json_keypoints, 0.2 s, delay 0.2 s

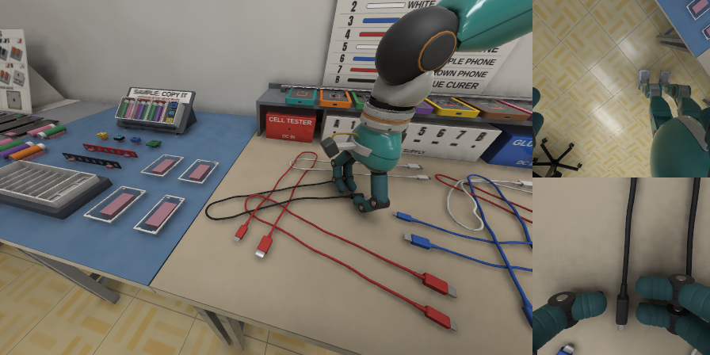R 300 -316 5, 0 0 -100, 93 -37 0, 20, tips 0 -19 129, 12 18 130, -12 18 131. L 346 331 490, 0 0 -100, 0 -100 0, 126, tips 0 75 145, 12 -74 147, -12 -74 147. Base. Head -32 39. Camera 181 -45 253, 66 -41 -63, -53 -85 0
{"right": {"points": [300.5, -315.7, 124.6, 281.5, -308.6, 4.6, 319.2, -323.4, 4.6], "thumb": [0.0, -19.3, 129.5], "index": [11.5, 18.4, 130.3], "middle": [-11.5, 18.2, 130.5]}, "left": {"points": [345.9, 330.4, 610.3, 345.9, 257.6, 490.2, 345.9, 403.7, 490.4], "thumb": [0.0, 75.1, 145.4], "index": [11.5, -74.1, 146.5], "middle": [-11.5, -74.1, 146.5]}, "base": [0.0, 0.0, 0.000], "head": [-0.560, 0.682]}

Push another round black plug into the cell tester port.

{"right": {"points": [302.7, -316.2, 117.6, 284.0, -308.0, -2.3, 320.7, -325.0, -2.4], "thumb": [0.0, -19.2, 129.5], "index": [11.5, 18.9, 130.3], "middle": [-11.5, 18.5, 130.6]}, "left": {"points": [345.8, 330.5, 610.5, 345.8, 257.6, 490.4, 345.8, 403.7, 490.7]}, "base": [-0.1, 0.0, 0.000]}
